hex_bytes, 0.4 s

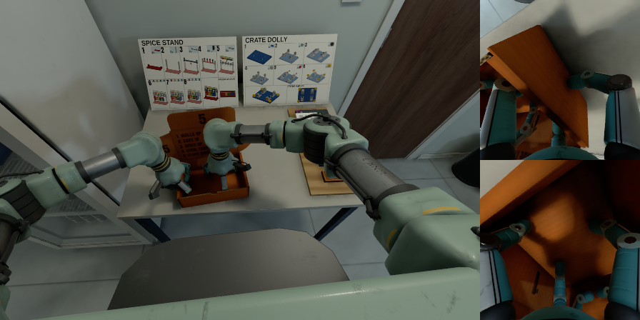R -63 666 399, -1 100 0, -76 -1 -65, 90, tips 0 -53 147, 46 27 146, -46 26 146. L -199 663 366, 23 97 4, -96 24 -18, 18, tips 0 19 131, 9 -11 128, -13 -11 127. Base. Head -6 54. Camera 683, 0 81 59, 100 0 0

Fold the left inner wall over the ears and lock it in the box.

7FC8048018008008006118008008008027F480D80C7FE80480B8117DDA838097F3FFF8007BA7F07B582B7E583E8287EE800800800800800
